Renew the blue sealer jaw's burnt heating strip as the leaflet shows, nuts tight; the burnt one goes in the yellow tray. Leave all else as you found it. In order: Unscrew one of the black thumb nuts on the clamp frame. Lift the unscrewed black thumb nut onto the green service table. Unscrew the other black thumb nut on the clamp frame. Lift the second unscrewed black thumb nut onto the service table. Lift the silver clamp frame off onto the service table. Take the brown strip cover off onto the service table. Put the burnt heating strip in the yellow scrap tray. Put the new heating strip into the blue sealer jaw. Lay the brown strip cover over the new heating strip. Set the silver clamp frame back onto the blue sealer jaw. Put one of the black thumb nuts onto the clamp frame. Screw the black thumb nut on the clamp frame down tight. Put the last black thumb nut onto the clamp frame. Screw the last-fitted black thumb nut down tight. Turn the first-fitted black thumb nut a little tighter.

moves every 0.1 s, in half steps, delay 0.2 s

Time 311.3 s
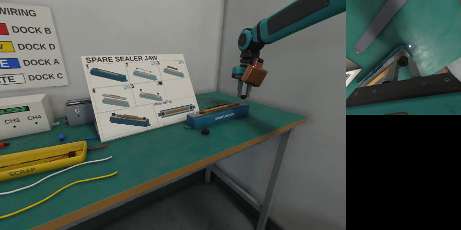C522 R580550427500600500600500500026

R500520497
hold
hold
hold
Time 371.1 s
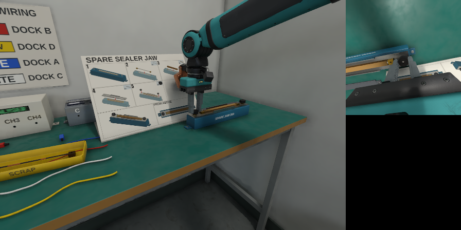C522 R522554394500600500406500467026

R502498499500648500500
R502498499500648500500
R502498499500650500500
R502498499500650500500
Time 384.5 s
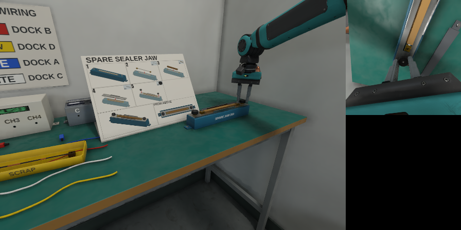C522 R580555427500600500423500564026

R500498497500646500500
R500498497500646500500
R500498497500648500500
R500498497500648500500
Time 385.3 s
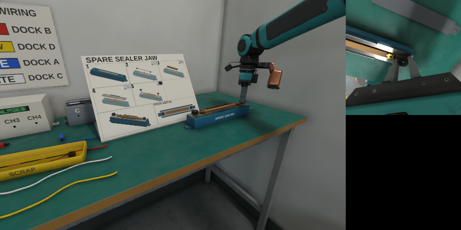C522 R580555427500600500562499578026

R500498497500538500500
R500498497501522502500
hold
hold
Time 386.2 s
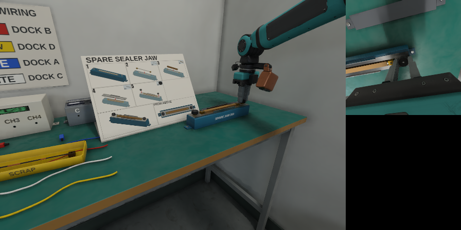C522 R580555427500600500587500550025

hold
hold
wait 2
R500472497
R501442494
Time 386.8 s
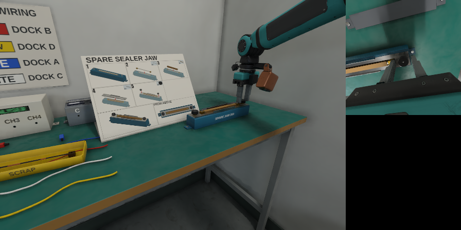C522 R580555427500600500586500550042

R504402479
R510374461
R516364436
R521364420500500500540
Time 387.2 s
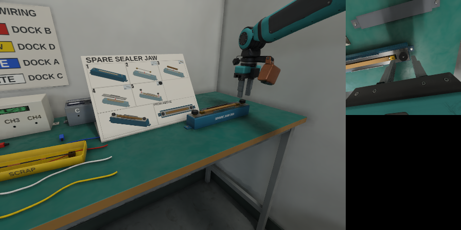C522 R581544425500600500586500550042

R521390417500500500540
R518418427500500500540
R513452452497500500540
R507476474497500500528
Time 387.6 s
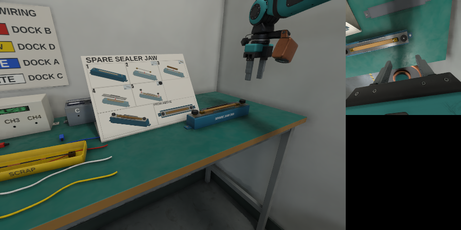C522 R584524412500600501586500550093

hold
R501496494500500500500
hold
hold
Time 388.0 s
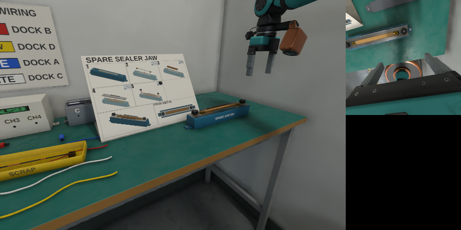C522 R585522410500600500586500550110

R500498497
hold
hold
hold
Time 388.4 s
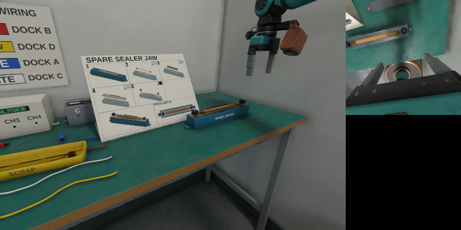C522 R585522410500600500586500550110

hold
hold
hold
hold
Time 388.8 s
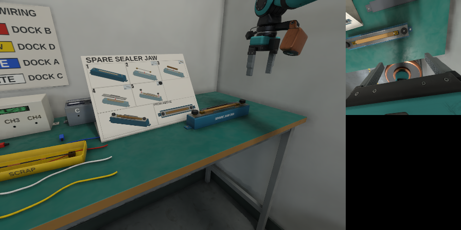C522 R585522410500600500586500550110

hold
hold
hold
hold
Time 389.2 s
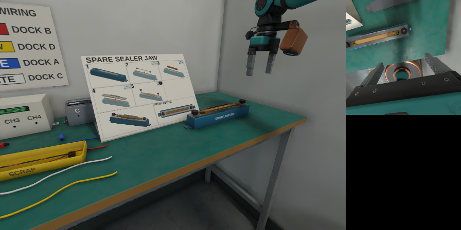C522 R585522410500600500586500550110

done
